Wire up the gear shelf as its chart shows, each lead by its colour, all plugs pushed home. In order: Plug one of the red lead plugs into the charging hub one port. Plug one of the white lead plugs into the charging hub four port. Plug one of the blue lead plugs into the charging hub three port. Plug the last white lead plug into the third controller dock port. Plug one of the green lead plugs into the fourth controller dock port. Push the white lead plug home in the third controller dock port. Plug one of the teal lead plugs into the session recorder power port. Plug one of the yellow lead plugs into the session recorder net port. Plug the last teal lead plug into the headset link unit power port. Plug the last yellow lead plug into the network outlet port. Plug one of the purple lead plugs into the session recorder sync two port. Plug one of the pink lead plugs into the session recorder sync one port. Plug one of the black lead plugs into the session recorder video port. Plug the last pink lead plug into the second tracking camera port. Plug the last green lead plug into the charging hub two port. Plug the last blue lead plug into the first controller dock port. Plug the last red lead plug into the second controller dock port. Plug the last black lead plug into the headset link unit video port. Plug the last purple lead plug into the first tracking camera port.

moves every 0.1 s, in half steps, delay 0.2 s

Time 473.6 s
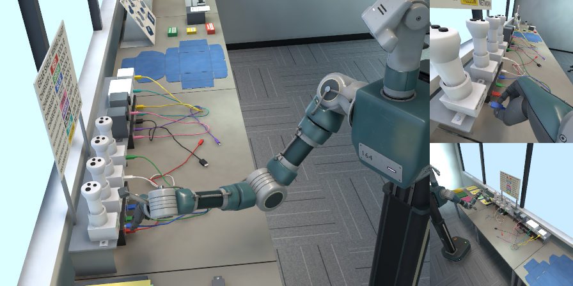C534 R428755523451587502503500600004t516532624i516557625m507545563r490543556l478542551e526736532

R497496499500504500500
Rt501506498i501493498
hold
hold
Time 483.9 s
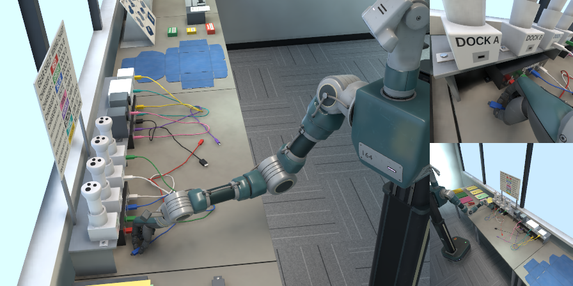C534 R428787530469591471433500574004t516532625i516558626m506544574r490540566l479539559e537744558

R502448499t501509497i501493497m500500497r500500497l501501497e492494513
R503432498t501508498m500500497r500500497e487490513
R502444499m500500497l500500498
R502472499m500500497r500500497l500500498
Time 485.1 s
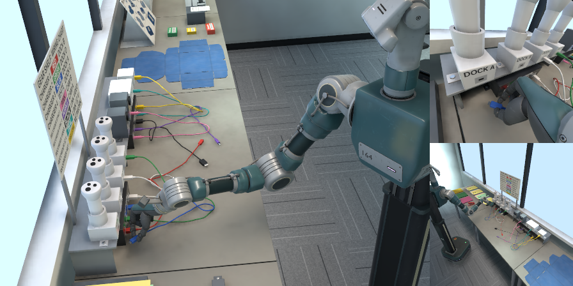C534 R428774530469591472433500574003t515533624i516558626m506545565r490541558l478541552e536742560

R543454486502542499500i502491497
R543464478501556497500t502511497i502489496
R528460474501562497500t502513496i502487495r500501500
R513458477502560499500t502515495i502486494e459476421
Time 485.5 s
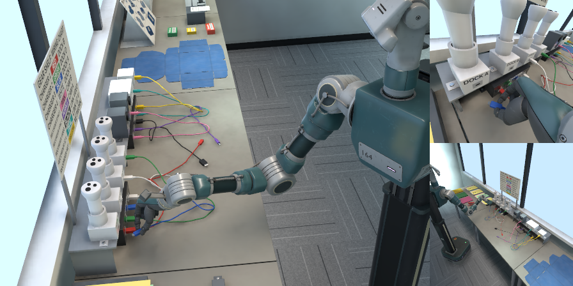C534 R433766529465591478446500584003t515533624i516558626m506545563r490542556l478542551e536744555

R504458478502554499500t502517494i502485494
R496466483501542497500t502516495
R479480487501526497500t502510497i502491497
R471492493502512499500t501507498i501493498
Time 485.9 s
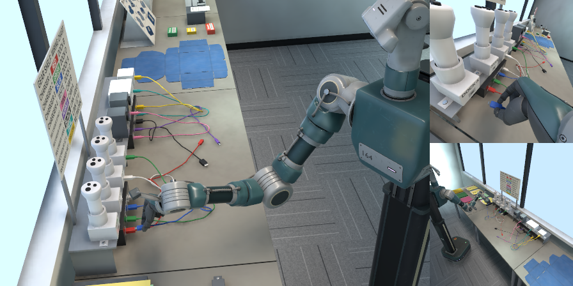C534 R436758525460591495486500599003t515534624i516557625m506545563r490543556l478542551e530740539

R479498497500504500500
R490498499
Ri501492497
hold
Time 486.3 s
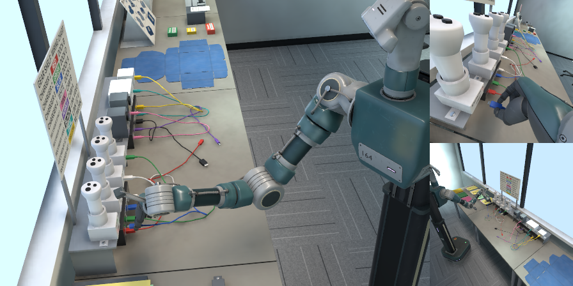C534 R431755523461592500499500600003t515533624i516558625m506545563r490543556l478542551e524734532

hold
hold
hold
R491498494501510509500
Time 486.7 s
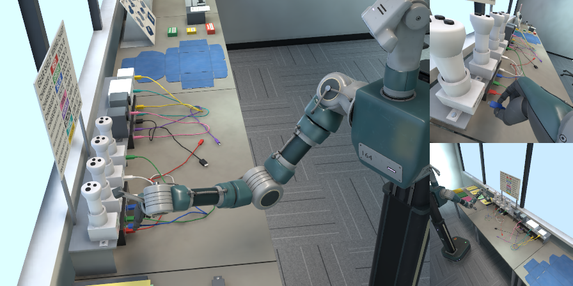C534 R431755524460592500499500600003t515533624i516558625m506545563r490543556l478542551e523734532

R482498491501520516500
R483498489502516513500
R489498495500510507500
R496498498
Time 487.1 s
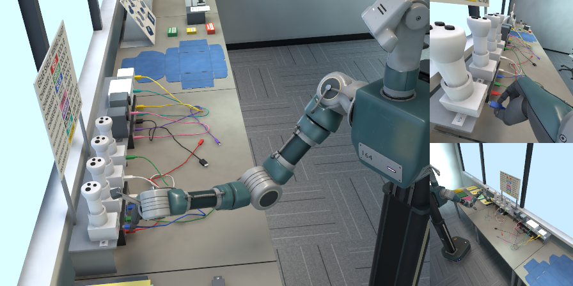C534 R428755523454589504507499600003t515533624i516558625m506545563r490543556l478542551e522732530

hold
hold
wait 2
R500500500
hold
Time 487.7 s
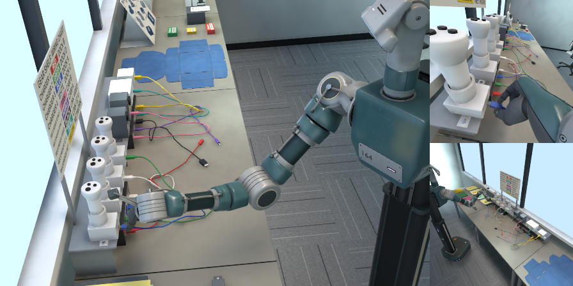C534 R426755522453588505510500599003t515533624i516558625m506545563r490543556l478542551e521730528

R497498499
R494498499
R494498499
R494498499t503509497i501491497
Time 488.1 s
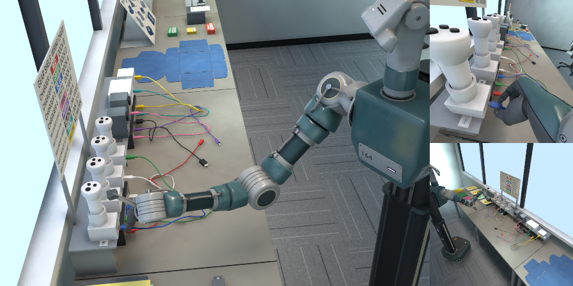C534 R425755522453588505510500599003t515533624i516558625m506545563r490543556l478542551e520730528

R494498499t504510497i502489496
Rt504512496i502487495
Rt504514496i503485495
Rt504516495i503484494
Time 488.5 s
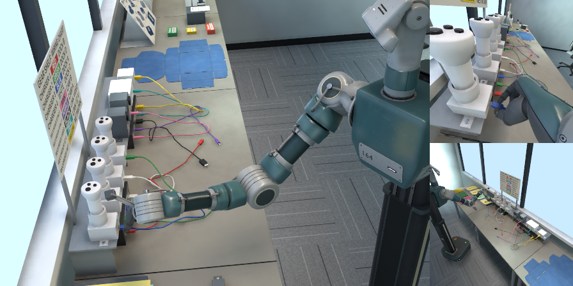C534 R424755522453588505510500599003t515534624i516558625m506545563r490543556l478542551e519729527

Rt504517494i503482493
hold
Rt504520493i504479491
R498498501t505526489i505473487
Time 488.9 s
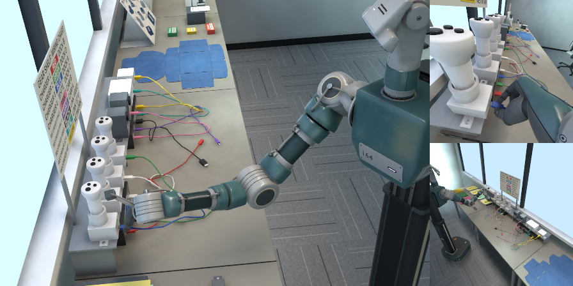C534 R424755522453588505510500599002t515534624i516558625m506545563r490543556l478542551e519729527

R497498499t505527489i506472486
R496498501
R494498499i506472486
R493498500
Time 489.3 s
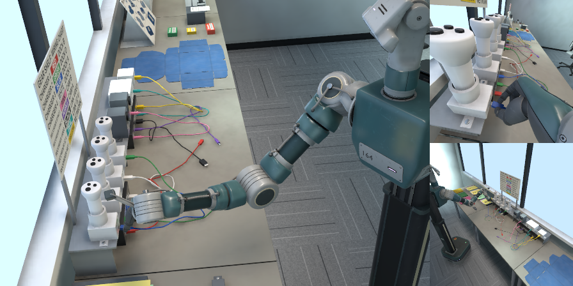C534 R424755522453588505510500599002t514535624i516557625m506545563r490543556l478542551e519729527

hold
R493496500
R490496499t508527489
R490498499499502503500
